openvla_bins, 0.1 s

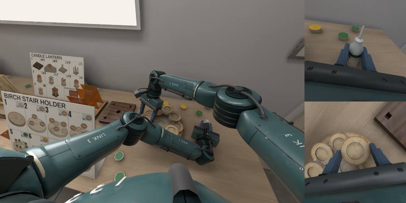R -30 79 584, -26 86 43, -69 -48 54, 69. L 286 121 606, 43 -41 80, 89 30 -33, 29. Base. Head 12 42. Camera 542, 0 -74 -67

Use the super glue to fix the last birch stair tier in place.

128 129 129 128 128 128 128 128 128 128 128 128 128 0 128 128 128 128 128
